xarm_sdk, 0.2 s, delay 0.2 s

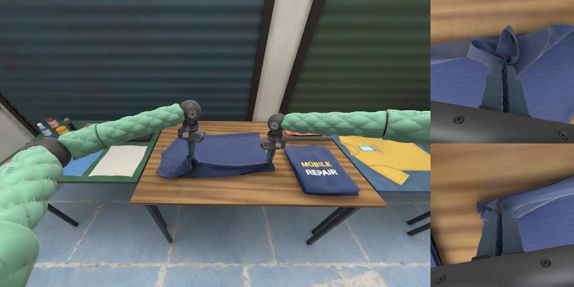R 707 -292 904, -18 -1 -98, -9 100 0, 4. L 684 117 982, -17 6 -98, 32 95 0, 4. Base. Head 0 41. Camera 149 -1 1512, 75 0 -67, 0 -100 0
right.set_servo_cartesian([707.5, -292.3, 904.2, 179.9, -10.6, -174.9])
right.set_gripper_position(27)
left.set_servo_cartesian([684.4, 116.8, 982.2, 180.0, -10.2, 161.2])
left.set_gripper_position(31)
base.move(0.0, 0.0, 0.0)
head.move(0.1, 41.2)

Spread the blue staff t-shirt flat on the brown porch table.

right.set_servo_cartesian([718.2, -290.8, 903.9, 179.6, -13.5, -174.7])
right.set_gripper_position(0)
left.set_servo_cartesian([705.2, 115.0, 981.0, 179.8, -13.6, 161.0])
left.set_gripper_position(41)
head.move(0.1, 41.1)
